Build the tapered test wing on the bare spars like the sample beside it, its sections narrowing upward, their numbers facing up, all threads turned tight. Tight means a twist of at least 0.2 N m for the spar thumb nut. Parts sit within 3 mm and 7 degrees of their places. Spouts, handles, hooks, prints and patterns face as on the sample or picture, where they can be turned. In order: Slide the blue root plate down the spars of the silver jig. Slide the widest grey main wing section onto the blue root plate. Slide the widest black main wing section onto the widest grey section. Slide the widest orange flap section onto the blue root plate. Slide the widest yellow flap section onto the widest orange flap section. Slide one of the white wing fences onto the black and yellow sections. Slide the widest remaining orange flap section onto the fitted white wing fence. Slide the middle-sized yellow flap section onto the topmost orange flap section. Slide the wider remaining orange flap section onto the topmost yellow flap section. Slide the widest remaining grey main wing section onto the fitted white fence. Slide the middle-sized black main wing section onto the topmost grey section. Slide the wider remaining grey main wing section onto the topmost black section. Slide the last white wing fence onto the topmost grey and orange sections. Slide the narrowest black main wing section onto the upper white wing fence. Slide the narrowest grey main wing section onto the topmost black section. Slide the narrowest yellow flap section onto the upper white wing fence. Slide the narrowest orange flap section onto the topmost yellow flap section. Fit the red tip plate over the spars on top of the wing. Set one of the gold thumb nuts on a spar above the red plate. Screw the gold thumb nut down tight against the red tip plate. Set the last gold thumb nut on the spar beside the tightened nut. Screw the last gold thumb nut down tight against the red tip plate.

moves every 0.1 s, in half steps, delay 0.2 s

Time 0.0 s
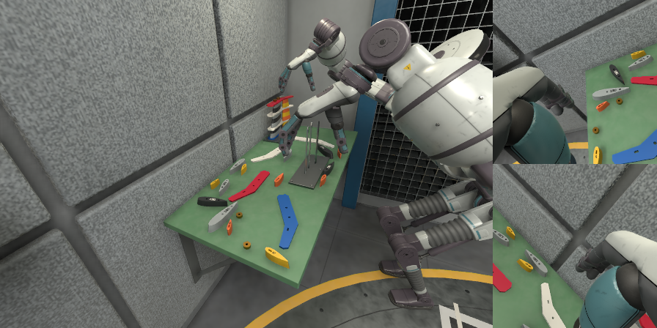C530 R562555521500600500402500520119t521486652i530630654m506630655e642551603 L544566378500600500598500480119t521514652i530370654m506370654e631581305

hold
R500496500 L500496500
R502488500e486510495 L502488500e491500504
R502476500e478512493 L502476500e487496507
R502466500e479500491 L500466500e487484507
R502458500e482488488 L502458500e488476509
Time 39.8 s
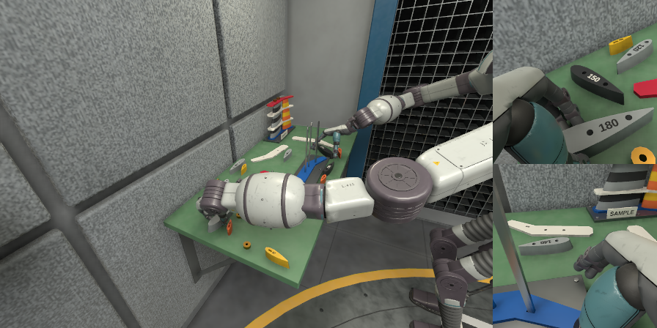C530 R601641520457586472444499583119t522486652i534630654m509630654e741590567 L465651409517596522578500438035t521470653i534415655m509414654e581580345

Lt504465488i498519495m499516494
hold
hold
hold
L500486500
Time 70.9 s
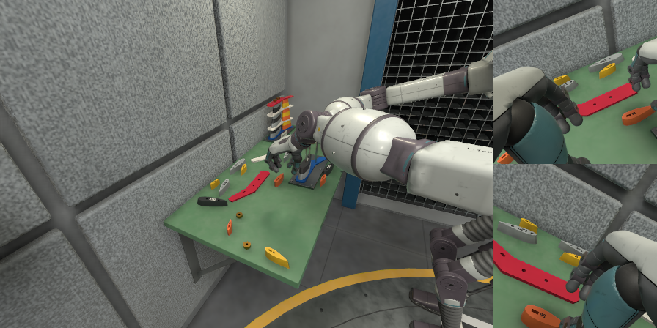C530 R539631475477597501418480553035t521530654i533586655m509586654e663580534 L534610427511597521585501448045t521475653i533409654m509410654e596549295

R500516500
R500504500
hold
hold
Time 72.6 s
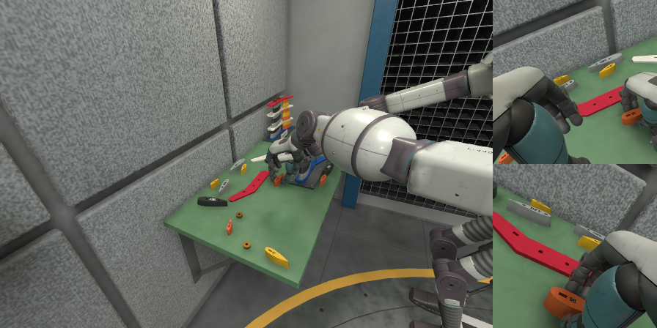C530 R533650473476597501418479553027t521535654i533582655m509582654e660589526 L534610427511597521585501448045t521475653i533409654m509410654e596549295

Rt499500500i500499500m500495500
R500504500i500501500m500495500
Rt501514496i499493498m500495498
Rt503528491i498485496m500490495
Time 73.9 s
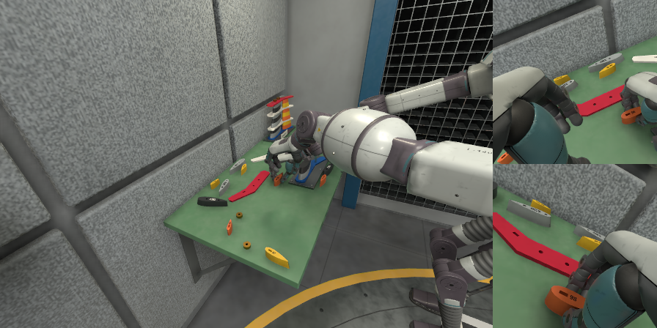C530 R533648473476597501418479553016t521540653i533578654m509575654e661589526 L534610427511597521585501448045t521475653i533409654m509410654e596549295

R519390516500510500500e499450527
R520386530500512500500e502448531
R522384544500514498500e507444535
R524386552500514498500e509444535
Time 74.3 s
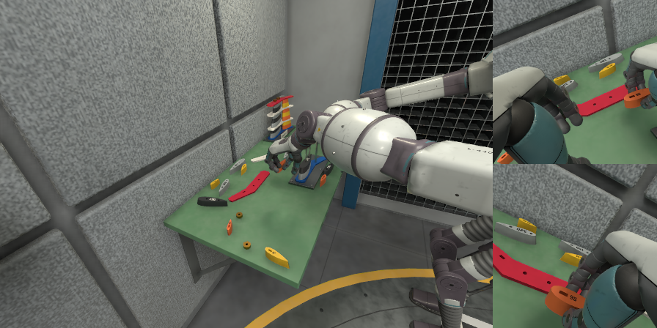C530 R536628475475597502421478557016t521540653i533578654m509575654e661582531 L534610427511597521585501448045t521475653i533409654m509410654e596549295

R528394561500514498500e516448537
R534402570500516498500e525452541
R544418582500516500500e537458548
R553436592502514500500e549466554
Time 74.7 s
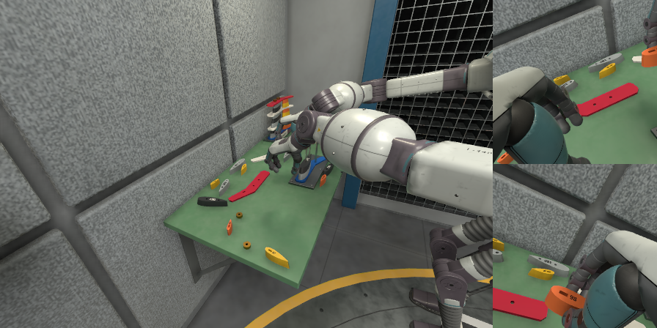C530 R542605487476597504427479565016t521540653i533578654m509575654e663571539 L534610427511597521585501448045t521475653i533409654m509410654e596549295

R564450595501514498500e560476557
R576458588500514498500e568480557
R593462565500514500500e572484554
R606462541500514500500e570486548
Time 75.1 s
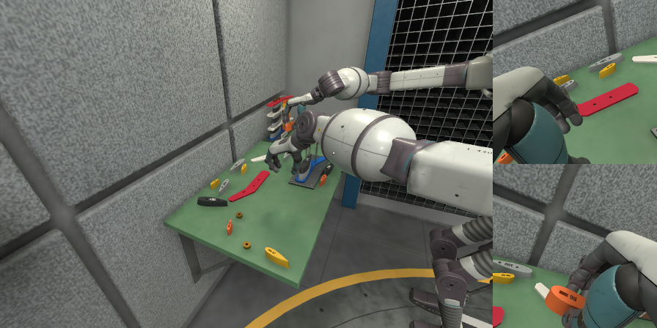C530 R555592506476597507434479573016t521540653i533578654m509575654e674564550 L534610427511597521585501448045t521475653i533409654m509410654e596549295

R608468518500510498500e564486541
R600472503
R584478497
R567486495
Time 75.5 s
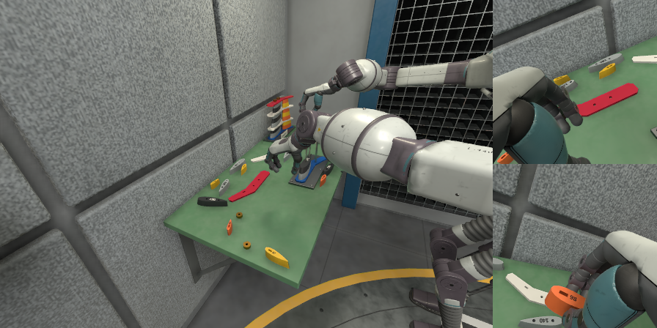C530 R577585514476597509441478578016t521540653i533578654m509575654e689561561 L534610427511597521585501448045t521475653i533409654m509410654e596549295

R547496496
R528504497
R512508499
R502508500
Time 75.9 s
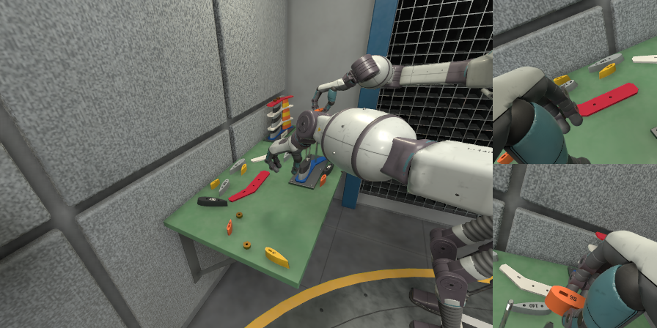C530 R590582513476597509441479578016t521540653i533578654m509575654e698560565 L534610427511597521585501448045t521475653i533409654m509410654e596549295

hold
hold
hold
R502502500500502498500
R503502497497502497500e498494500
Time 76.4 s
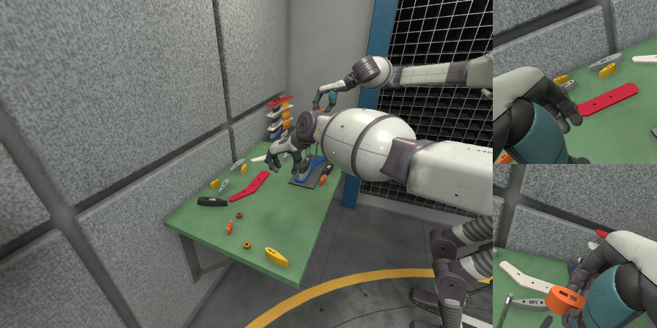C530 R591583513477597509441479578016t521540653i533578654m509575654e699561566 L534610427511597521585501448045t521475653i533409654m509410654e596549295

R505504495495500495500
R505504497495500495500
R504506499495500497500
R502508500
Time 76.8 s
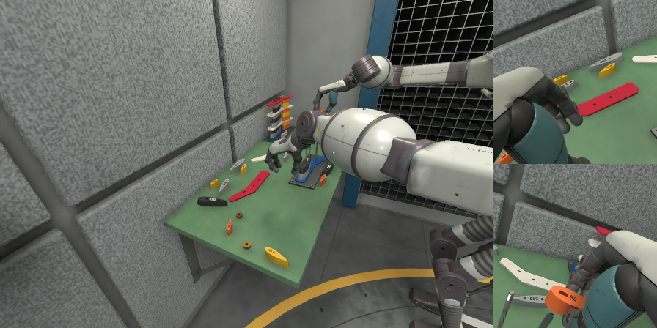C530 R591584512479598507441482579016t521540653i533578654m509575654e699561565 L534610427511597521585501448045t521475653i533409654m509410654e596549295

R500510500
R500510500
R500510500
R500510500
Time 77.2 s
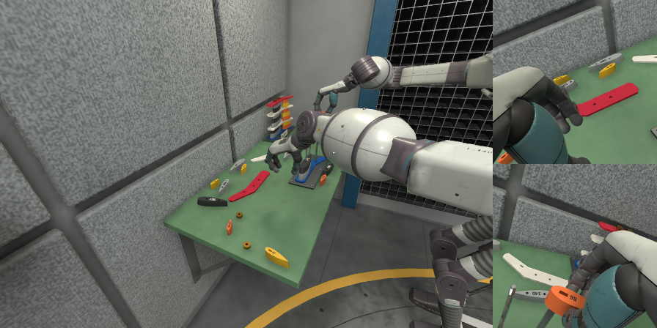C530 R592586512481598505441484579016t521540653i533578654m509575654e699562566 L534610427511597521585501448045t521475653i533409654m509410654e596549295

R500510500
R500510500
R500510500
R500510500
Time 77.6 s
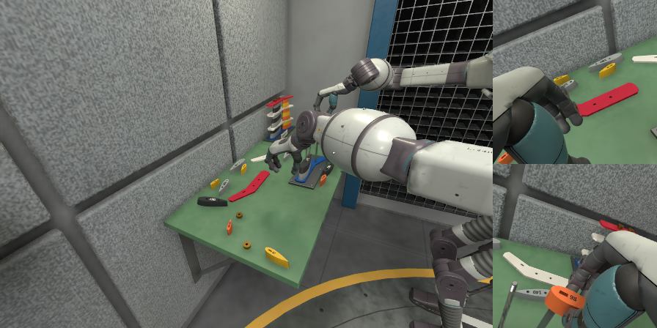C530 R592588512480598505441484579016t521540653i533578654m509575654e700563565 L534610427511597521585501448045t521475653i533409654m509410654e596549295

R500512500
R500512500
R500508500
hold
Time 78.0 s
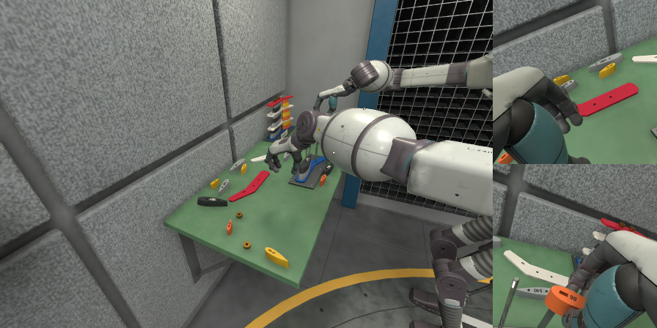C530 R592590512481598505441484579016t521540653i533578654m509575654e700564565 L534610427511597521585501448045t521475653i533409654m509410654e596549295

hold
hold
R500510500
R500526500e504506501
R500550500e508518500
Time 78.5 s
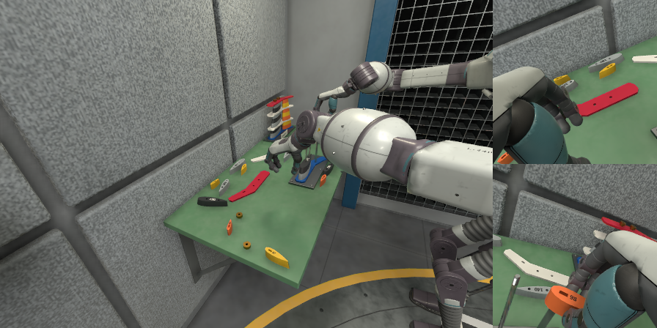C530 R592591512480598505441484579016t521540653i533578654m509575654e700565565 L534610427511597521585501448045t521475653i533409654m509410654e596549295

R500568500e512530497
R500578500e511536495
R500578500e511536495
R502580500e513538495
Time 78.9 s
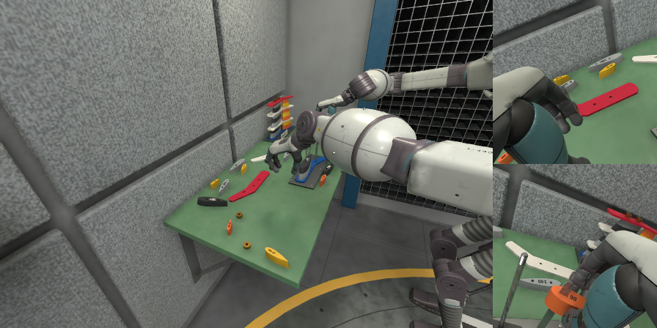C530 R592603512481598505441485579016t521540653i533578654m509575654e702569565 L534610427511597521585501448045t521475653i533409654m509410654e596549295

R502578500e513536493
R502578500e511534493
R500580500e510534491
R500580500e510536491
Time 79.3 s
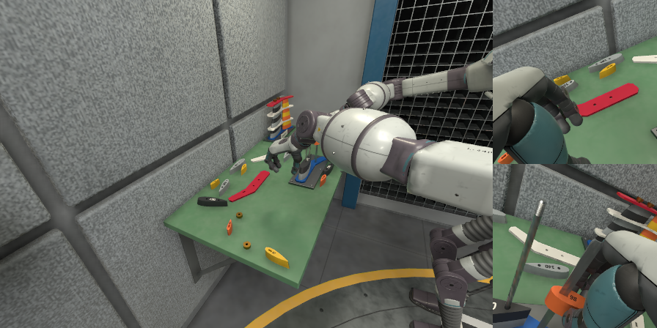C530 R592620512481598505441485579016t521540653i533578654m509575654e704577564 L534610427511597521585501448045t521475653i533409654m509410654e596549295

R502576500e510534489
R502566500e508530490
R500550500e504522493
R502540500e503516495
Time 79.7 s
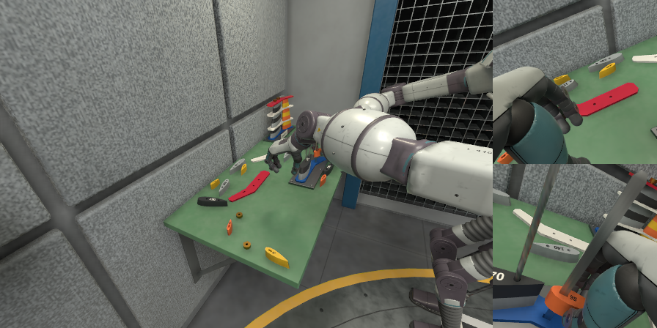C530 R592637511481598505440485579016t521540653i533578654m509575654e706584562 L534610427511597521585501448045t521475653i533409654m509410654e596549295

R500528500
R500514500
R500506500
hold
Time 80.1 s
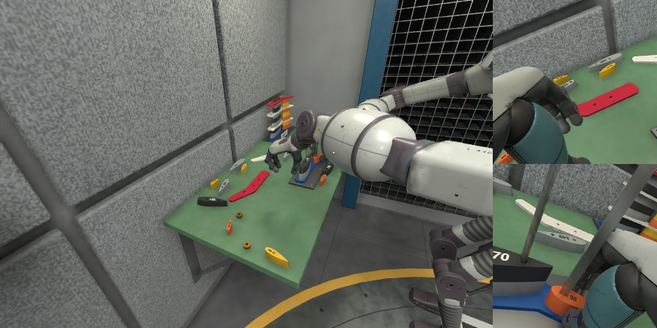C530 R592645511481598505441485579016t521541653i533578654m509575654e707588561 L534610427511597521585501448045t521475653i533409654m509410654e596549295

R500502500
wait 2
Rt502519494i499491497m499492497
Rt499500500i500499500m500499500
Rt500499500i500501500m500501500
hold
Rt500500499i500501500m500501500
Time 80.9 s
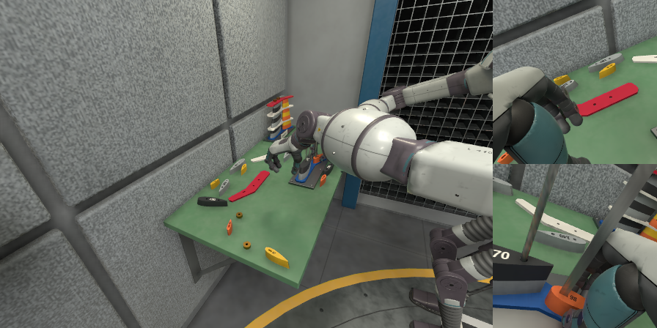C530 R592645511480598505441484579018t521539653i533578655m509576654e707589561 L534610427511597521585501448045t521475653i533409654m509410654e596549295

Ri500501500m500501500
Rt500496500i500505500m500505500
Rt500493500i500507500m500507500
Ri500505500
Rt500497500i500501500m500502500
Ri500498500
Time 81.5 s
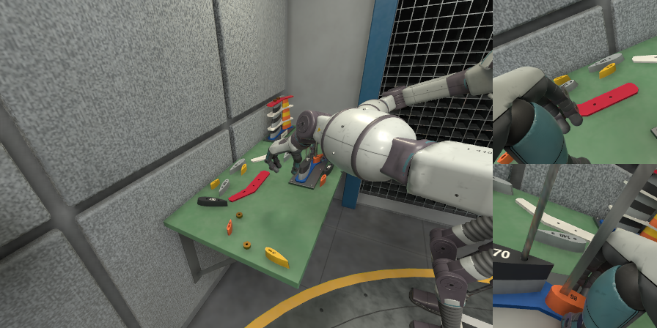C530 R592645511481598504441485579027t521535653i533584655m509581654e707589560 L534610427511597521585501448045t521475653i533409654m509410654e596549295

Rt500501500i500497500
hold
hold
R505488505
R511470510
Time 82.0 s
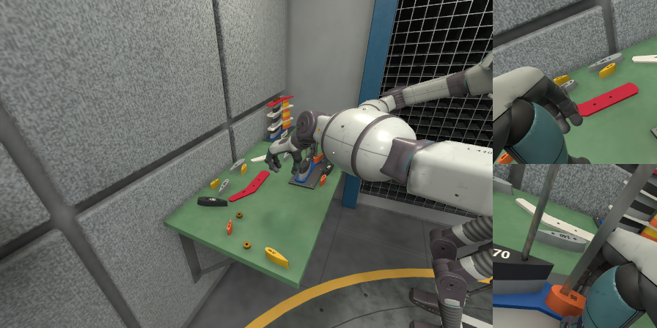C530 R592645511481598505441485579031t521532653i533583655m509584654e707589560 L534610427511597521585501448045t521475653i533409654m509410654e596549295

R518442514e515470517
R523418517e518458522
R518398512e507450521
R507392504e494450516
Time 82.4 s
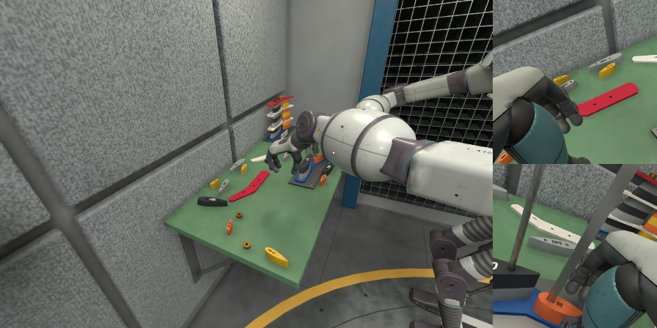C530 R595636514480598505441484579030t521532653i533583655m509584654e709586563 L534610427511597521585501448045t521475653i533409654m509410654e596549295

R501386504e486448512
R499384502e484448510
R500384502e484446508
R500386502e483446506
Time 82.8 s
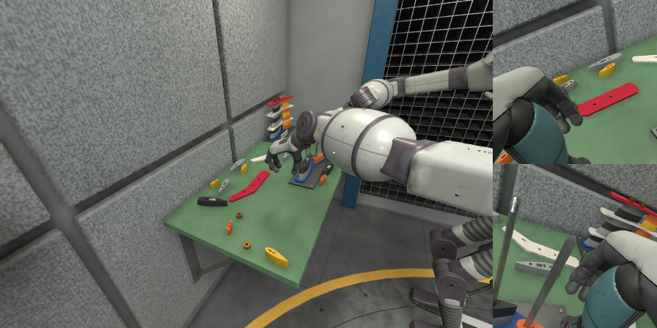C530 R597613515480598505441484579030t521532653i533583655m509584654e710575567 L534610427511597521585501448045t521475653i533409654m509410654e596549295

R500384502e481444505
R500388502e480446503
R500410500e484458500
R500434500e487468499
